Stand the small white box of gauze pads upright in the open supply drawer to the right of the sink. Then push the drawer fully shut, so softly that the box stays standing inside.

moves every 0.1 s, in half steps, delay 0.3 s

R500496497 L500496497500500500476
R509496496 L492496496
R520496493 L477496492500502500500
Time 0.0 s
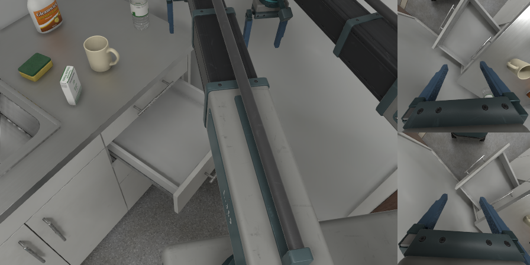C555 R545657436500600500401500483080e556594414 L493657454500600500401500483080e499594428

R539496486 L448496487500504500500
R562496476 L413496480500506500500
R577496472 L394496475500508500500
R577496472 L391496474500508500500
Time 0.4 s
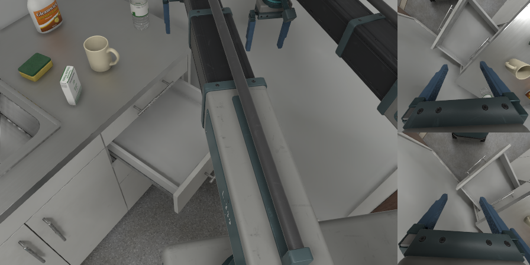C555 R548657436500600500401500483080e557594413 L490657453500600500401500484073e497594428

R577496472 L389496476500508500500
R577496472 L389496476501508502500
R577496472 L391496474501508502500
R577496472 L391496474500508500500
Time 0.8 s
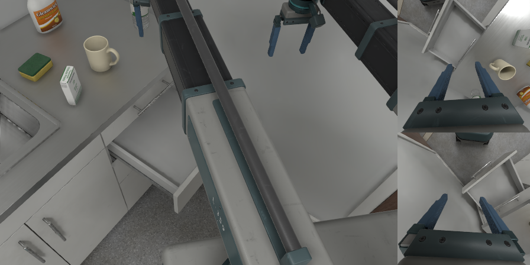C555 R565657430499600500401499483080e571594408 L466657447500600500401500490056e478594424

R577496472500500497500 L391496474500508500500
R577496472 L392496476501508502500
R577496472 L391496474501510502500
R577496472500500500500 L391496474498508501500
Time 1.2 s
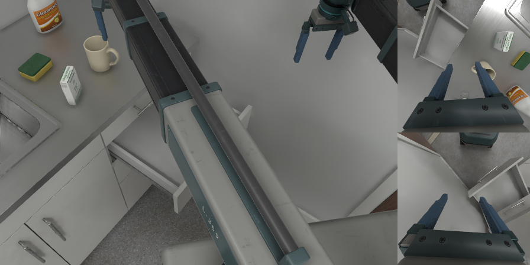C555 R582657425499600500401499483080e585594402 L442657442501600500400501496056e456594419

R571496474 L400496477498508501500
R563498478 L410496480501506502500
R548498481 L431496484501504502500
R532496486 L456496488500504500500
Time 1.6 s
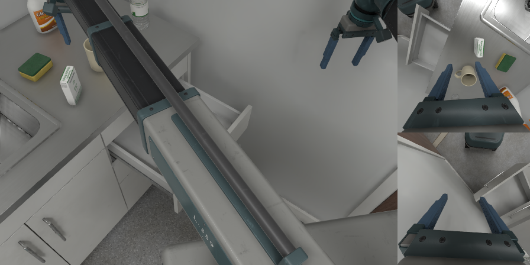C555 R598657420500600500401500483080e599594396 L418657436500600500400500503056e435594415

R520498493 L480496493
hold
hold
hold
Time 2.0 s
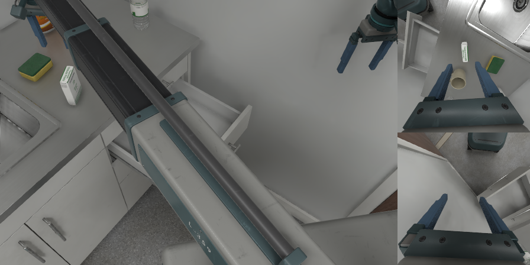C555 R608657417500600500401500483080e608594392 L404657433501600500400501507056e420594413

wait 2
R500504497e500506500 L500502497e501506502
R500514497e500518500 L500514497e501518502
R500526497e500530500 L502526499e501530502
R502538499e500538500 L502536499e501538502
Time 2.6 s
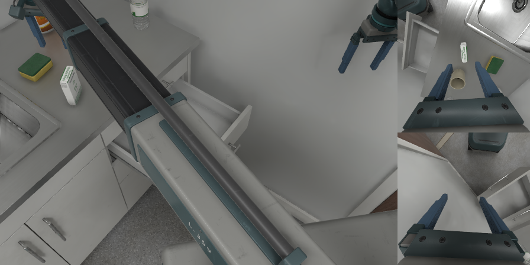C555 R608657417500600500401500483080e609594392 L404657433500600500400500507056e420594412

R502546499e501542502 L502544499e501542502
R502554499e500544500 L500552497e500544500
R500554497e500542500 L500552497e500542500
R500554497e500542500 L500554497e501542502
